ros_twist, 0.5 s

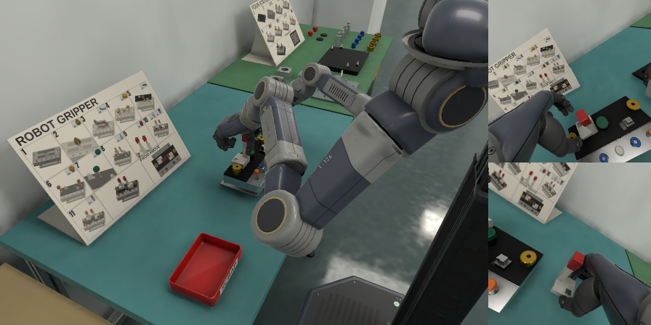R 479 -174 60, 0 15 -99, 100 -1 0, 32, tips 15 22 124, 24 69 125, 6 69 125, -10 42 56, -22 42 51. L 485 56 141, -1 -15 -99, -100 1 1, 50, tips 15 -15 124, 24 -79 125, 7 -79 125, -10 -40 66, -21 -39 59. Base. Camera 125 748 701, 35 -71 -62, -90 -44 1

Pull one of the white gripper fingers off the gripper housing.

right_twist: {linear: {x: 0.000, y: 0.000, z: -0.037}, angular: {x: 0.00, y: 0.00, z: 0.00}}
right_gripper: {position: 0.017}
right_thumb: {thumb_x: 0.000, thumb_y: 0.000, thumb_z: 0.000}
right_index: {index_x: 0.000, index_y: 0.000, index_z: 0.000}
right_middle: {middle_x: 0.000, middle_y: 0.000, middle_z: 0.000}
right_ring: {ring_x: 0.000, ring_y: 0.000, ring_z: 0.000}
right_little: {little_x: 0.000, little_y: 0.000, little_z: 0.000}
left_twist: {linear: {x: 0.000, y: -0.002, z: -0.002}, angular: {x: 0.00, y: 0.00, z: 0.00}}
left_gripper: {position: 0.050}
left_thumb: {thumb_x: 0.000, thumb_y: 0.000, thumb_z: 0.000}
left_index: {index_x: 0.000, index_y: 0.000, index_z: 0.000}
left_middle: {middle_x: 0.000, middle_y: 0.000, middle_z: 0.000}
left_ring: {ring_x: 0.000, ring_y: 0.000, ring_z: 0.000}
left_little: {little_x: 0.000, little_y: 0.000, little_z: 0.000}
cmd_vel: {linear: {x: 0.000, y: 0.000}, angular: {z: 0.000}}
